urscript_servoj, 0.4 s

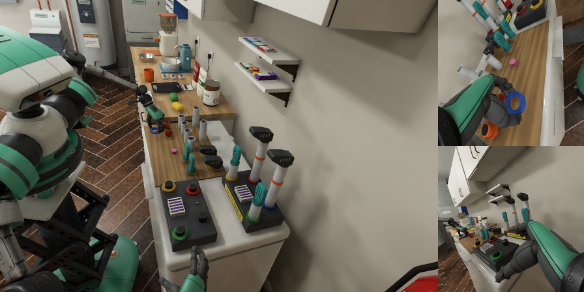R joints 47 42 -19 50 128 -95 -38, 515 -286 178, -35 82 -45, 71 55 45, 96, tips 15 -12 123, 21 106 124, 4 106 125, -13 107 122, -28 104 102. L joints 72 122 -97 107 134 -42 -72, 263 532 65, 0 1 -100, -86 51 1, 50, tips 15 -12 124, 24 -77 126, 6 -78 125, -10 -41 57, -21 -40 52. Torso joints 297. Base. Camera 551 -626 857, 6 80 -60, 99 2 12
servoj([0.8242, 0.7249, -0.3361, 0.8717, 2.2357, -1.6654, -0.6678]) # right
rq_move(0) # right
set_thumb([0.015, -0.012, 0.123]) # right
set_index([0.021, 0.106, 0.124]) # right
set_middle([0.004, 0.106, 0.125]) # right
set_ring([-0.013, 0.107, 0.122]) # right
set_little([-0.028, 0.104, 0.102]) # right
servoj([1.2618, 2.1231, -1.6937, 1.8665, 2.3337, -0.7400, -1.2637]) # left
rq_move(122) # left
set_thumb([0.015, -0.012, 0.124]) # left
set_index([0.024, -0.077, 0.126]) # left
set_middle([0.006, -0.078, 0.125]) # left
set_ring([-0.010, -0.041, 0.057]) # left
set_little([-0.021, -0.040, 0.052]) # left
set_torso([0.297])
set_base([0.000, 0.000, 0.0000])

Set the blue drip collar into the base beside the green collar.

servoj([0.8251, 0.7243, -0.3363, 0.8697, 2.2355, -1.6659, -0.6684]) # right
servoj([1.0583, 2.0309, -1.4203, 2.1431, 2.0490, -0.5751, -0.7607]) # left
rq_move(164) # left
set_thumb([0.016, -0.030, 0.122]) # left
set_index([0.023, -0.070, 0.125]) # left
set_middle([0.006, -0.070, 0.124]) # left
set_ring([-0.010, -0.042, 0.056]) # left
set_little([-0.021, -0.042, 0.051]) # left
set_base([0.000, 0.000, -0.0001])
